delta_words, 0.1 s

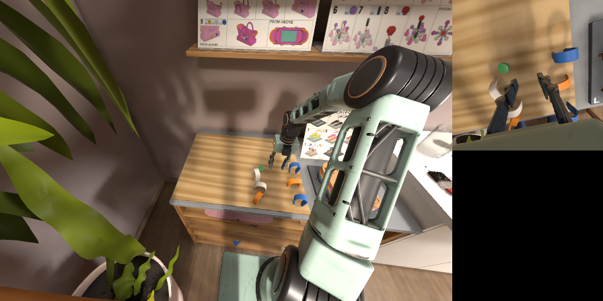R 262 619 496, 0 100 0, 99 0 -11, 52. Base. Camera 714, 0 72 70, 100 0 0

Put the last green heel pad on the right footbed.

R left 44 down 7 away 28 tipaway 1 B500500500
